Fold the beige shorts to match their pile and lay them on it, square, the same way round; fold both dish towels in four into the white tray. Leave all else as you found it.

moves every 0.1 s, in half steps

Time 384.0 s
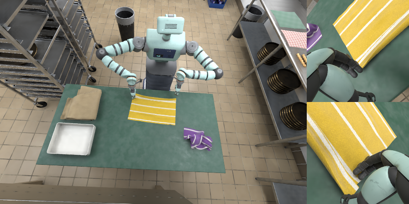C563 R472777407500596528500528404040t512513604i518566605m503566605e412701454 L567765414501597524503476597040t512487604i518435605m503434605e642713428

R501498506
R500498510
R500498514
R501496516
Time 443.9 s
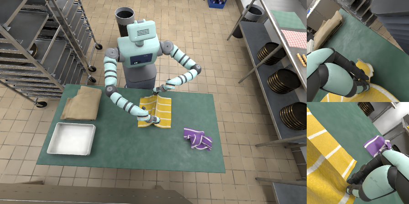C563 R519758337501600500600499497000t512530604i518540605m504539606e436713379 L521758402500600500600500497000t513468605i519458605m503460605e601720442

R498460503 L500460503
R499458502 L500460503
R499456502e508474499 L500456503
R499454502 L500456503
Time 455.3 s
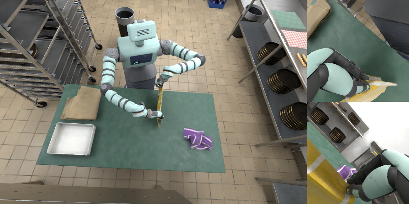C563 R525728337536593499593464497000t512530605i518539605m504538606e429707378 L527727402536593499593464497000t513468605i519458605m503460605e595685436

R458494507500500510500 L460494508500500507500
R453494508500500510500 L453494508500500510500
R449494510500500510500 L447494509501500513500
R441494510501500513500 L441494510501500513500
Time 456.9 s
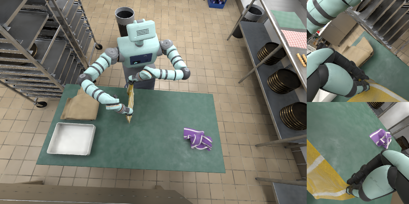C563 R468727341485599500599515497000t512530604i518540605m504539606e397692387 L470727406486599501599514497000t513468605i519458605m503460605e569702415

R448498504502500521500 L448500504500500520500
R456500503502500518500 L453500504499500519500
R462500502500500514500e495488507 L462500502498498516500e476540493
R469498502499500512500 L469500502499498512500e479534495
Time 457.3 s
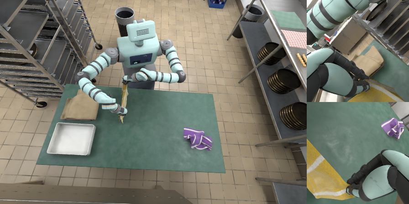C563 R456728341471596501596529497000t512530604i518540605m504539606e394689389 L458728407472596501596529497000t513468605i519458605m503460605e562709413

R476498503500500510500 L476500503500500510500e485522497
R488498504 L488498504e493512500
hold
hold
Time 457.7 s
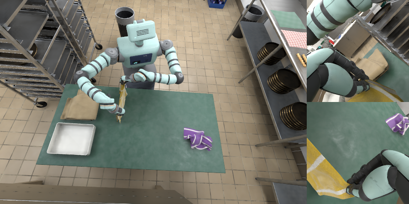C563 R452728341466594501594534497000t512530604i518540605m504539606e393688389 L453728407466594501594534497000t513468605i519458605m503460605e560712413

hold
hold
hold
R503496502 L503498502
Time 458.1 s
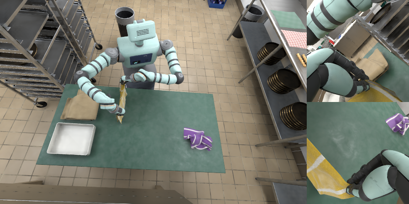C563 R452728341466594501594534497000t512530604i518540605m504539606e393688389 L454728407466594501594534497000t513468605i519458605m503460605e560712413

hold
hold
L502496504
hold
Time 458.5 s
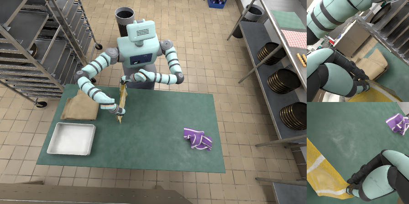C563 R452728341466594501594534497000t512530604i518540605m504539606e393688389 L454728406466594501594534497000t513468605i519458605m503460605e560712413

hold
hold
hold
hold
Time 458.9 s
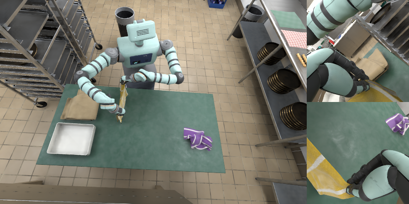C563 R452728341466594501594534497000t512530604i518540605m504539606e393688389 L454728407466594501594534497000t513468605i519458605m503460605e560712413

hold
hold
R503498502 L502498504
R508508503500500503500 L508508503500500503500
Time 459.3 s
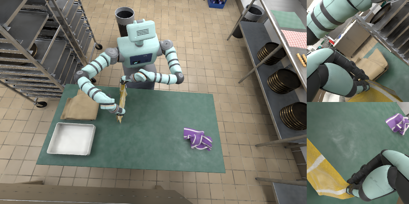C563 R452728341466594501594534497000t512530604i518540605m504539606e393688389 L454728407466594501594534497000t513468605i519458605m503460605e560712413

R512518504499500504500 L513520502499500504500
R518522503499500504500 L518524503499500504500
R520520502499500504500 L521522505499500504500
R523516502 L525516503
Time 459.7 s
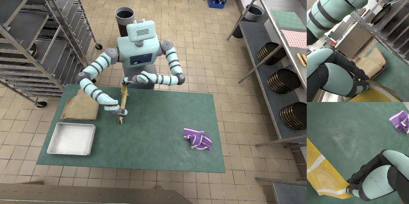C563 R455733341463593501593537497000t512530604i518540605m504539606e396690387 L457733407464593501593536497000t513468605i519458605m503460605e565718415

R525510503 L527512504
R530508502 L530508502
R536506501 L536506501
R539506501 L539506501
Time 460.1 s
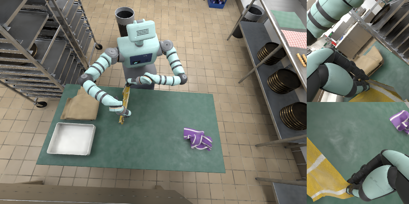C563 R462736341463593501593537497000t512530604i518540605m504539606e400691385 L464736406463593501593537497000t513468605i519458605m503460605e571721418

R539506503 L538508502
R538508502 L538508502501502498500
R538510502500500497500 L539512501
R538512502499500494500 L538514502501500496500
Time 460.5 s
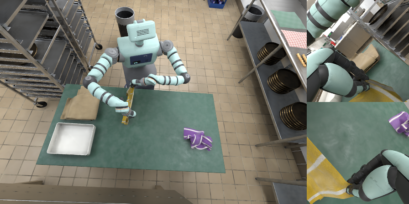C563 R470739341463593501593537497000t512530604i518540605m504539606e406693383 L472739406463593501593537497000t513468605i519458605m503460605e578723422

R536514501 L538516502499500494500
R536518501499500494500 L536516501499500494500
R536520501499500494500 L534518500501500496500
R534520500499500494500 L533522502499500494500
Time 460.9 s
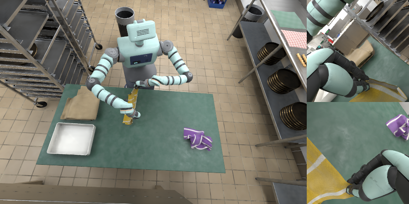C563 R477743341467594501594533497000t512530604i518540605m504539606e411696381 L479742406466594501594534497000t513468605i519458605m503460605e584724426

R533522502499500494500 L533524502499500494500
R532524503499500494500 L532526503500500493500
R530526502499500494500 L530526502
R530528502499500494500 L530528502501500496500
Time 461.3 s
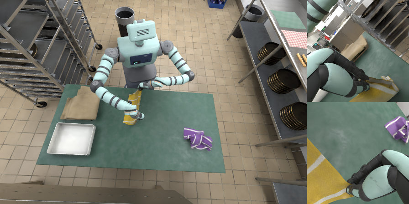C563 R486749341471596501596529497000t512530604i518540605m504539606e416700379 L488749406471596501596529497000t513468605i519458605m503460605e588727430

R532528500499500494500 L532528500499500494500
R530526499499500494500 L530528499499500494500
R529528501499500494500 L529528501500500493500
R528528503499500494500 L529528501500500493500
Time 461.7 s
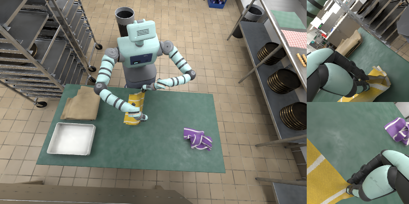C563 R493756340474597501597526497000t512530604i518540605m504539606e421705379 L495756406475597501597525497000t513468605i519458605m503460605e592729435

R528526503499500494500 L529526501499500494500
R529524501499500494500 L528524503499500494500
R529524501499500494500 L528524503
R526524501499500494500 L527524500501500496500
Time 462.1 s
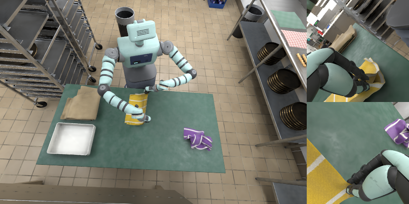C563 R499763340478598501598522497000t512530604i518540605m504539606e426710379 L501763405478598501598522497000t513468605i519458605m503460605e595731439

R524524500 L526524501499500494500
R523522502498500496500 L525524503499500494500
R525520503499500494500 L523522502501500496500
R523520502499500494500 L522522501501500496500
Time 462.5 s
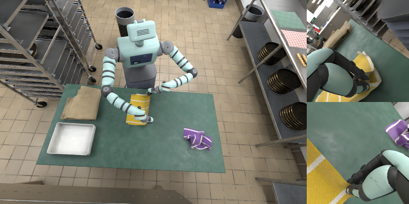C563 R505768340481598501598519497000t512530604i518540605m504539606e430714379 L507768405481598501598519497000t513468605i519458605m503460605e598732443

R520522502e526514501 L522522501499500494500
R519520501498500496500e525512503 L522520501
R519518501499500494500e525516503 L520518500500500497500
R518518503 L518518503501500496500
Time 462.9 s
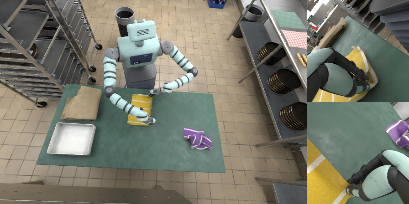C563 R510774340485599500599515497000t512530604i518540605m504539606e434717380 L512774405484599501599516497000t513468605i519458605m503460605e599733446

R516516502500500497500 L515518503
R509508501 L510508500500500497500
hold
R498496503
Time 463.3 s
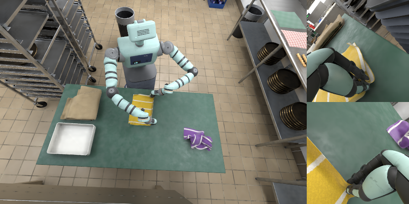C563 R513776339486599500599514497000t512530604i518540605m504539606e437719380 L515776405486599501599514496000t513468605i519458605m503460605e600734447

L498498503
hold
hold
L497496500
R496496502
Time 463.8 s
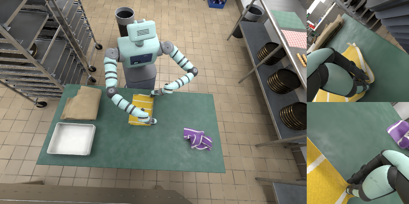C563 R513776340486599500599514497000t512530604i518540605m504539606e437719380 L514776405486599501599514497000t513468605i519458605m503460605e600734447

hold
hold
hold
R502498501t502517493i498490495m500496496 L500498503t502482493i497511495m501503497
R503498502t501504498i500504500m499509500 L503498502t500497498i499497500m501492500
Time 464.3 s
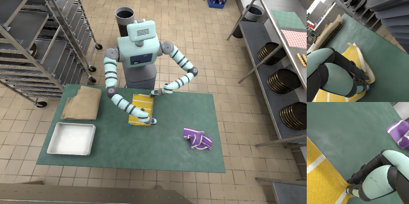C563 R513776339486599500599514497000t512530604i519540605m504539606e437719380 L514776405486599501599514497000t513468605i519458605m503460605e600734447

R503496502t500488500i501520502m499518500 L504498501t500513500i500481502m500481501
R504496501t500482500i499525501m499524500 L504498501t500519500i500478500m500478501
R506496502t500480501i499522500m500518500 L506496502t501521500i499480499m500483499
R505496503t500489500i498512499m500512500 L506496502t500512500m500489499
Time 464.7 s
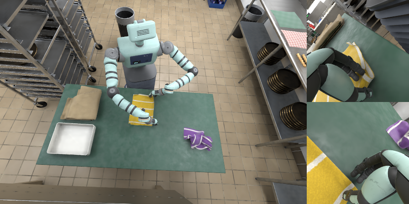C563 R514776339486599501599514497032t513517604i519562606m503560605e439719380 L516776405486599501599514497031t513483605i518439606m503439606e601733447

R505496503t500496500i499504499 L503498502
R503496502m500503500 L503498502t500501500i500499500
R503496502 L504496501
R506496502 L504496501
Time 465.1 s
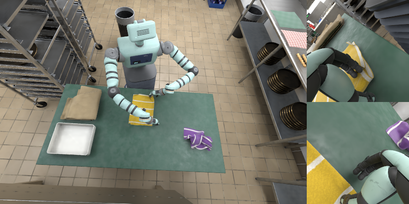C563 R515776339486599500599514497041t513513604i518566605m503566606e440719380 L517776405486599501599514497040t513488605i518434605m503434605e601733448

R506496502 L506498502
R505496503 L506498502
R503498502 L504496501
R503498502 L504496501
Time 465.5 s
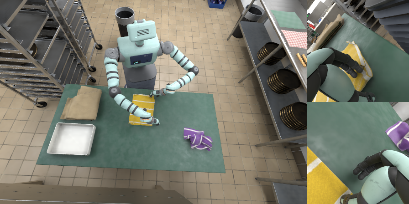C563 R517776339486599500599514497041t513513604i518566605m503566606e442719381 L519776405486599501599514497040t513487604i518435605m503434605e602733449

hold
R500492503 L500494503
R498478503 L500474503
R497462505 L503452502
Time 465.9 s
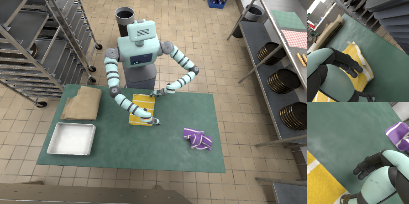C563 R517776339486599500599514497041t513513604i518566605m503566606e442718381 L519776405486599501599514497040t513487604i518435605m503434605e603731449

R497456505 L504448501497498500500
R497456505 L504456501499496502500
R494466505501504498500 L506470499502490501500
R493476507501508498500 L507482497503480500500
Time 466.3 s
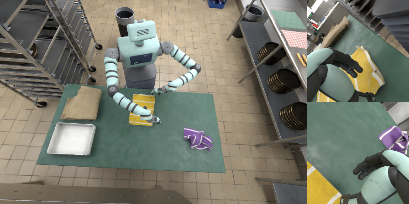C563 R517767340486599501599514496041t513513604i518566605m503566606e439714380 L521765404485599500599515501040t513487604i518435605m503434605e605726450

R494482508500514497500 L507486497503476500500
R493484510500518497500 L507488497503474500500
R492486511501520496500 L507488497504474498500
R489488512501522496500 L510488497504472498500
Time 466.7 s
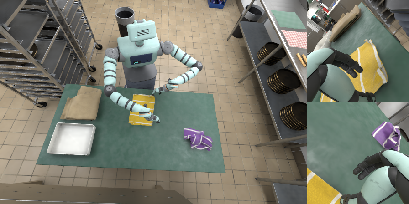C563 R516764342489599502598512483041t513513604i518566605m503566606e434711379 L523763403486599500597513520040t513487604i518435605m503434605e607723453

R488488513501522496500 L510488497503472500500
R488486516500522497500e480480498 L510488497503472500500
R489488519500522497500e480478498 L510488497503470500500
R488488521501522496500e478482499 L511488495503470500500
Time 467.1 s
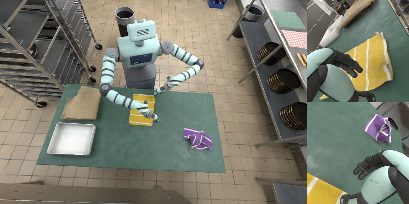C563 R514761345492600504594509467041t513513604i518566605m503566606e428707378 L525761402487599499590512542040t513487604i518435605m503434605e610719456

R485488521501522496500 L512490494503470500500
R485488521501524496500 L511490495503470500500
R484490526502524497500 L512490494504468498500
R485490528501522496500 L512490494504468498500
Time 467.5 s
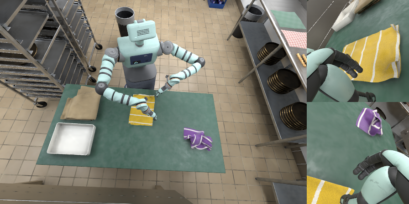C563 R511760349496600506586506450041t513513604i518566605m503566606e422703379 L528759401488599499578510562040t513487604i518435605m503434605e611716459

R482492529500522497500 L513492492503468500500
R481490530500524497500 L513492492503470500500
R482490532501524496500 L513492492503470500500
R481492533502524497500 L513494492503470500500
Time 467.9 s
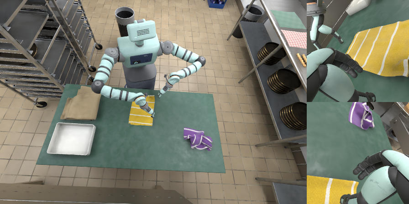C563 R507758356500600505576504436041t513513604i518566605m503566606e417699379 L532758399488599499561508579040t513487604i518435605m503434605e612714460

R480494535501522498500 L514494490503470500500
R480494535500522497500 L514494490504470498500
R479494537501522496500 L514494490504472498500
R477496535502522497500 L514494490503472500500
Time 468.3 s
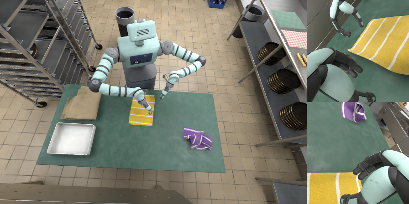C563 R503757363504600505564502423041t513513604i518566605m503566606e413697380 L535757396489599499542505591040t513487604i518435605m503434605e612714459

R479496537501520498500 L514496490503472500500
R481494538500520497500 L513496489503474500500
R481496538500518497500 L513496489503476500500
R479496537501518498500 L513496489503476500500
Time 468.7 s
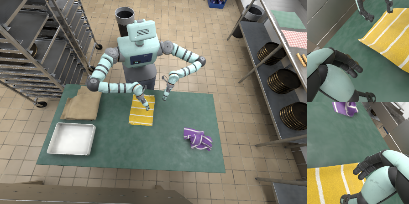C563 R499757371507600505552500415041t513513604i518566605m503566606e411696381 L539757393489599499522503597040t513487604i518435605m503434605e611713458

R479496537501518498500 L513496489504476498500
R480498535501516498500 L511496491504478498500
R481498533501516498500e500490500 L511496491501480498500
R482496532500514497500e504488501 L510498493501482498500
